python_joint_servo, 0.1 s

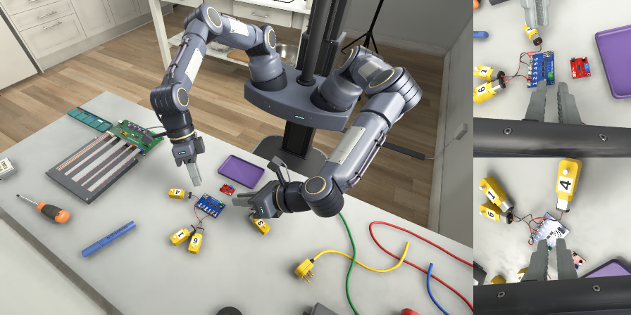R joints -3 63 19 45 -18 61 -115, 703 -47 71, 22 39 -89, -73 -54 -41, 10. L joints 12 67 20 45 19 66 61, 687 79 54, 12 -81 -57, -94 9 -33, 13. Torso joints 425. Camera 989 257 610, -57 -35 -74, -52 85 -1
right.servo_j([-0.045, 1.104, 0.325, 0.778, -0.307, 1.061, -2.001])
right.gripper.move(0.010)
left.servo_j([0.211, 1.172, 0.343, 0.781, 0.330, 1.151, 1.069])
left.gripper.move(0.013)
torso.move(0.425)

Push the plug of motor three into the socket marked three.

right.servo_j([-0.069, 1.091, 0.251, 0.789, -0.231, 1.042, -1.593])
left.servo_j([0.224, 1.105, 0.347, 0.894, 0.294, 1.053, 0.941])
